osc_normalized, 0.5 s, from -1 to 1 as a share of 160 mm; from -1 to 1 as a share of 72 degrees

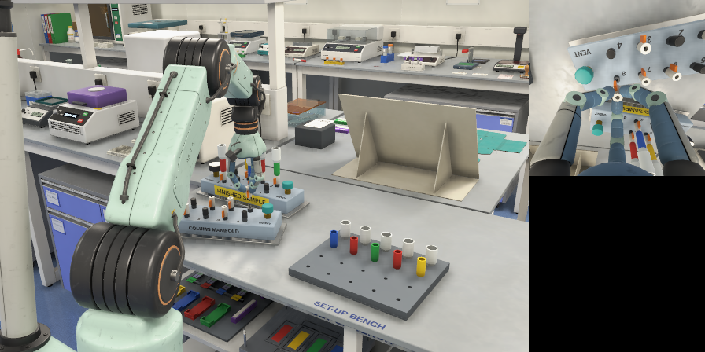R 554 254 121, 0 1 -100, 29 96 1, 9, tips 0 -12 146, 12 6 146, -10 7 146. Base. Camera -403 -520 635, 74 56 -37, 59 -81 -4

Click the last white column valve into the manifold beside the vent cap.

[0.006, 0.000, -0.087, 0.000, 0.000, -0.014, 1.00, 0.000, 0.000, 0.000, 0.000, 0.000, 0.000, 0.000, 0.000, 0.000, 0.000, 0.000, 0.000]
